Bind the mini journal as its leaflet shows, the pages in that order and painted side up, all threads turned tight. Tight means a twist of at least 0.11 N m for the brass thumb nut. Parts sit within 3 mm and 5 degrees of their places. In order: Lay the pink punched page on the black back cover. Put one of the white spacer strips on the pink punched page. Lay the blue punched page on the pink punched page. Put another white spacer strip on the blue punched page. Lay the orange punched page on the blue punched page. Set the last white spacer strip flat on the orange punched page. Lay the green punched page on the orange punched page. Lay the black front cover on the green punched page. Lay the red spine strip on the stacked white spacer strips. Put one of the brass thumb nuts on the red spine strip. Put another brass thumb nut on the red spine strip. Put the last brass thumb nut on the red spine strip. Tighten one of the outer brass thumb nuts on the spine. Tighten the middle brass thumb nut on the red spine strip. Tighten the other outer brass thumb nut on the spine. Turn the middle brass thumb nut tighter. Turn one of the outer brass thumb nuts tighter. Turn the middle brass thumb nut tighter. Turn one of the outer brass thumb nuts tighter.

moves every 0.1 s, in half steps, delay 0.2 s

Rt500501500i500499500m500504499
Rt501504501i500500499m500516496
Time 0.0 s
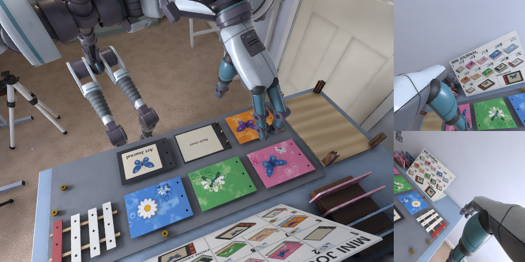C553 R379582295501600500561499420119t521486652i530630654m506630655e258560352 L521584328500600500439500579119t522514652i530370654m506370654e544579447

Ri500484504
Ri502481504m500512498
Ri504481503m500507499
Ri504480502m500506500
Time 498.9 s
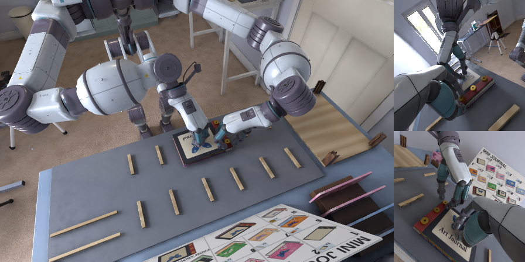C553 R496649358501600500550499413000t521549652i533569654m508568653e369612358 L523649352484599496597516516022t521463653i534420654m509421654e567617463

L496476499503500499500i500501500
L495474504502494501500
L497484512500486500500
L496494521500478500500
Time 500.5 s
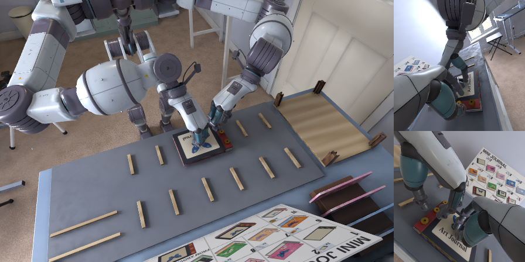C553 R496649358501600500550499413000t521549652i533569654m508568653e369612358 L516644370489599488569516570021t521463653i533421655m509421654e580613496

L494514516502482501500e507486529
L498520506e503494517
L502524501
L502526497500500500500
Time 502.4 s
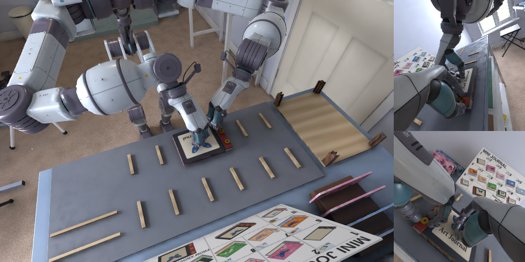C553 R495649358501600500550499413000t521549652i533569654m508568653e369612358 L515649375491599486557517581014t521461653i534424654m509429655e582612505

Lt501493499i500501500m500502499
Lt502481494i499508498m499507496
Lt503470489i498514496m499512493
Lt504469487i497515494m499512493
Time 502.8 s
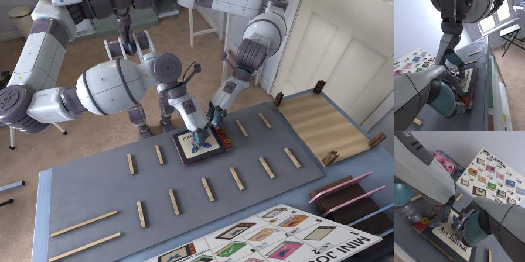C553 R495649358501600500550499413000t521549652i533569654m508568653e369612358 L515649375491599486557517581009t522458653i534424654m509434654e582612505

Li497517494m499508496
Lt505473489i497518494
L501502496500502500500
L499502494500512500500t505472489i497519494m500506498
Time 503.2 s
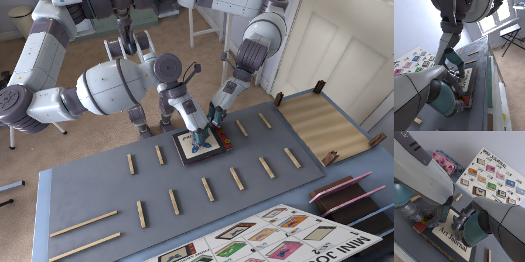C553 R496649358501600500550499413000t521549652i533569654m508568653e369612358 L515650375491599487557516581000t520453651i534424654m508442649e582612505

L500502493500522500500i497519493m500506497
L500502493500526500500
L500504493502526501500t506470488i496520493m499507497
L499504494502522501500
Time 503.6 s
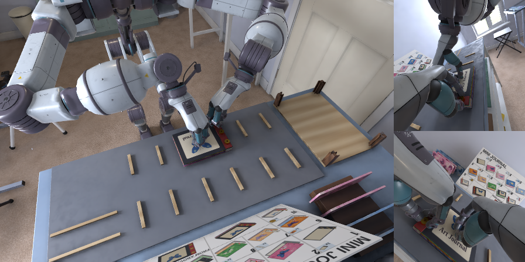C553 R496649358501600500550499413000t521549652i533569654m508568653e369612358 L515650375490599487565516575000t520453652i535425655m508443650e581612504

L498504496502514501500
L499504497500510500500i496521492m500508496
L499504497500510500500
L499504497500510500500
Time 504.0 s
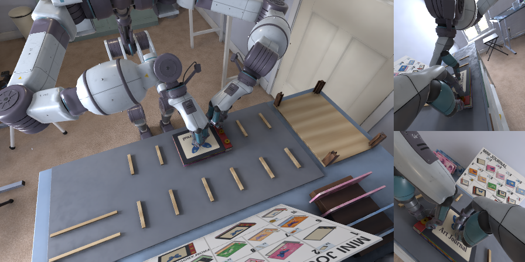C553 R496649358501600500550499413000t521549652i533569654m508568653e369612358 L515650374488599489574516566000t520453652i534425655m508443651e581614500

L499504497502508501500t506469487i496522492
L499504497502506501500
hold
hold
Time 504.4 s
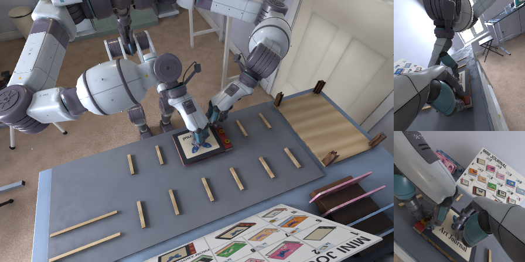C553 R496649358501600500550499413000t521549652i533569654m508568653e369612358 L515650374487599490578516561000t521453652i535426655m510443651e580615499

L499504497500512500500
L498504496500524500500e495502475
L499504494502530501500
L499504494502528501500
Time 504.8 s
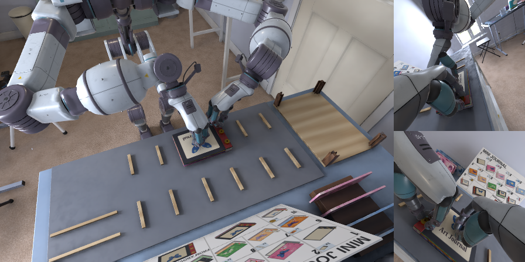C553 R495649358501600500550499413000t521549652i533569654m508568653e369612358 L515650374487599490581516556000t521453652i535426655m509444651e580615497

L498504496500518500500
L499504497500508500500
hold
Lt505468487i495523491m498508496
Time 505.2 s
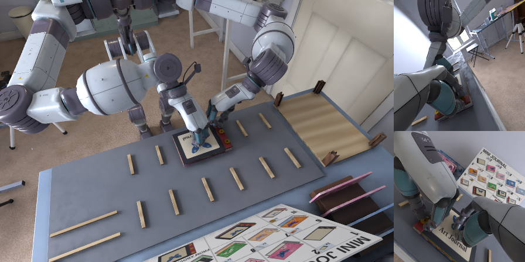C553 R496649358501600500550499413000t521549652i533569654m508568653e369612358 L515650374485599492589516543000t522454653i535426655m509444651e578616492

L499504497502504501500
L498504496500514500500
L499504494500524500500
L499504494500530500500
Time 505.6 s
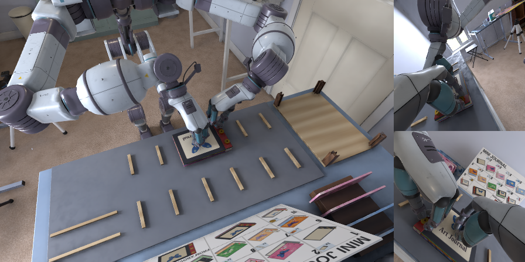C553 R495649358501600500550499413000t521549652i533569654m508568653e369612358 L515650374485599493590517541000t522453653i533425656m506446650e578616491

L499504494502528501500
L498504496502518501500
L498504496
hold
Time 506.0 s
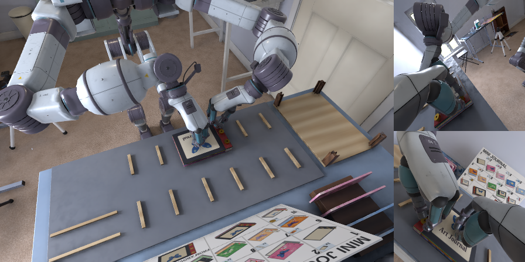C553 R496649358501600500550499413000t521549652i533569654m508568653e369612358 L515650374484599496596517523000t523453653i533424656m507448649e576618485

L498504496501502498500
Lt504470487i497525490
hold
L502502497
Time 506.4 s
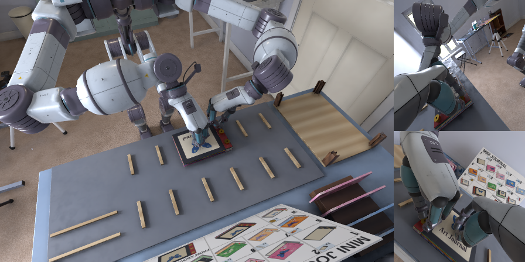C553 R495649358501600500550499413000t521549652i533569654m508568653e369612358 L515649374484599496596516522000t523453653i533424656m507448649e576618484

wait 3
Lt502474490i496522492
Lt501489497i499509497m500501499
Lt500501500i500499500m500499500
hold
Lm500499500
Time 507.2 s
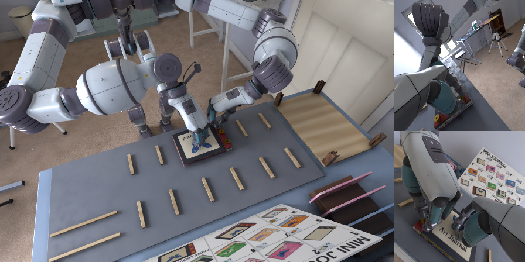C553 R496649358501600500550499413000t521549652i533569654m508568653e369612358 L515649374484599496596516522000t523453653i534424656m507448649e576618484

Lt500500499i500500499m500499500
Lt500502499i500498499m499497500
Lt499506500i499495499m499490502
Lt498510500i499494499m500481504
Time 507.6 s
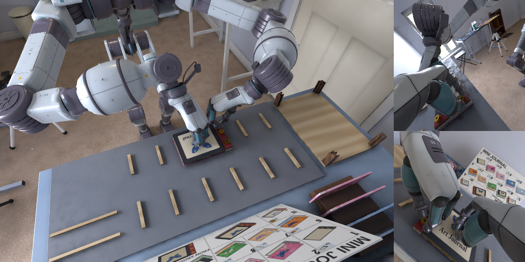C553 R496649358501600500550499413000t521549652i533569654m508568653e369612358 L515649374484599496596516521001t523455653i534422656m506447649e576618483

Lt499507500i500498499m501480504
Lt499502500i500502500m501485503
Li500504500m502492502
Lm502496501
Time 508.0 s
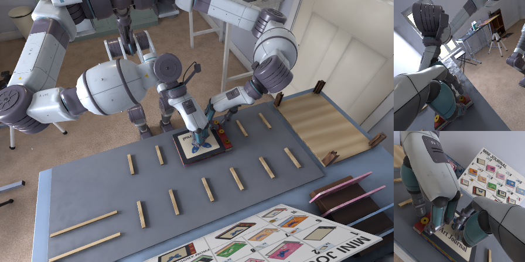C553 R496649358501600500550499413000t521549652i533569654m508568653e369612358 L515649374484599496596516521021t522464653i534417655m506427653e576618483

hold
Lm501499500
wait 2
R500516500t501501500i500500499m500501500 L499494497t500504500i500497500m500496500
R500502500t500492501i500508501m501509501 L498480499t500507500i500494500m500493500
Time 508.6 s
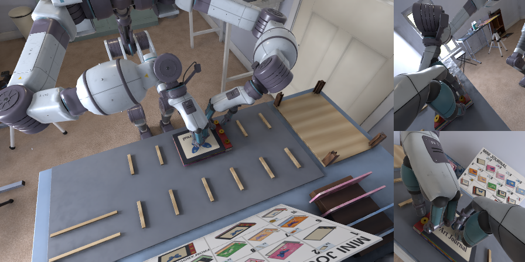C553 R496649358501600500550499413000t521549652i533569654m508568653e369612358 L515649374484599496596516521021t522463653i533421655m509421654e576618483

R500484500t500480501i501517501m501520501 L498466499t500510500i500491500m500490500
R497464501t500474502i500523501m501523501 L502456501500498500500t500511500i500489500m500489500
R483444508e490468493 L513446513501492498500
R464436514t500490500m500508500 L527440525502484497500
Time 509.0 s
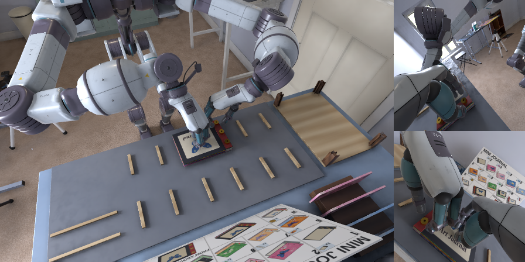C553 R496648358500600500550500413014t521542653i534576654m509576654e370611357 L515646373484599497596516521034t521469653i533415655m509415654e576616483

R446440524 L538448537504478493500e522462553
R434450531 L544460542504474491500e523462563
R428456532 L547466545504472491500e521464569
R428458532 L548468547504470493500e518468570
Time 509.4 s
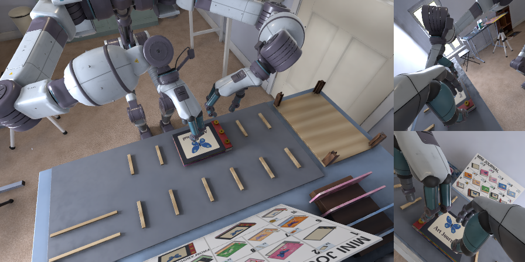C553 R489636361500600500550500413049t521523653i533593655m509593654e365605356 L520634378487599497594513531049t521476653i533407655m509407654e579610489

R432460529 L549466545504470493500e515466568
R438464528502500504500 L548468544506472492500e513466564
R452472521 L546468540504474491500
R467480514 L542472538504476493500
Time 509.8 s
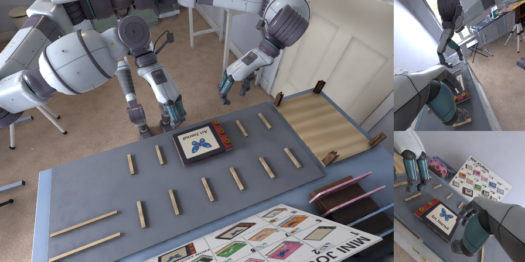C553 R474627368501600499550499413050t521523653i533593655m509593654e353601357 L530627388494600498586506551049t521477653i533407655m509407654e583603504

R484492506 L533478529503480495500
R496498502 L523486520502488497500
L512494508501494498500
hold
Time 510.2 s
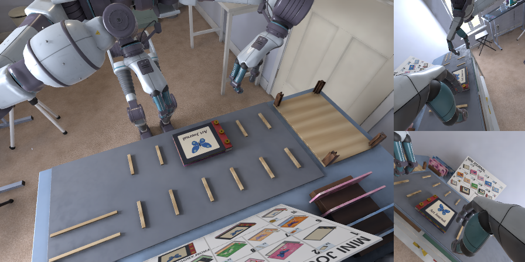C553 R466622371500600500550500413050t521523653i533593655m509593654e348599357 L539621396499600500576501565049t521477653i533407655m509407654e585598515

L500500500
hold
hold
hold
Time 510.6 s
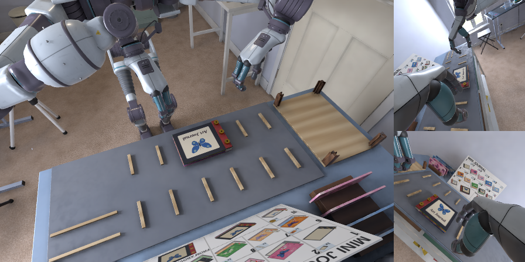C553 R467622371499600500550501413050t521523653i533593655m509593654e348599357 L540620397500600500574500567049t521477653i533407655m509407654e585597516

L500500500
L499498502
hold
L499500502
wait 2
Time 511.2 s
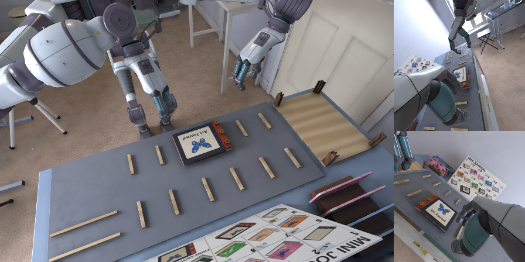C553 R467622371499600500550501413050t521523653i533593655m509593654e348599357 L540620397500600500574500567049t521477653i533407655m509407654e585597517

hold
hold
hold
hold
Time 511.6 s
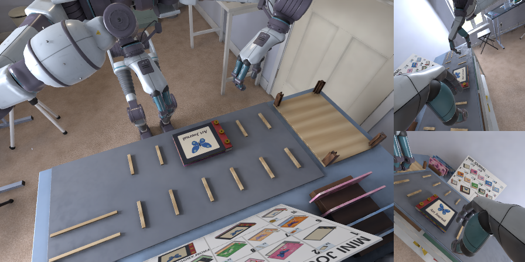C553 R467622371499600500550501413050t521523653i533593655m509593654e348599357 L540620397500600500574500567049t521477653i533407655m509407654e585597517

hold
hold
hold
hold
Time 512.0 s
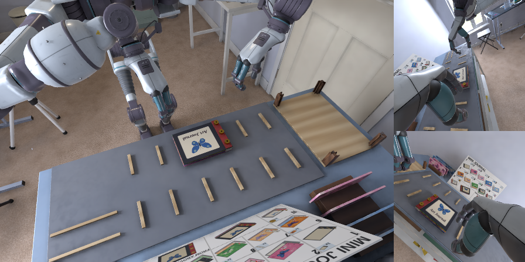C553 R467622371499600500550501413050t521523653i533593655m509593654e348599357 L540620397500600500574500567049t521477653i533407655m509407654e585597517

done
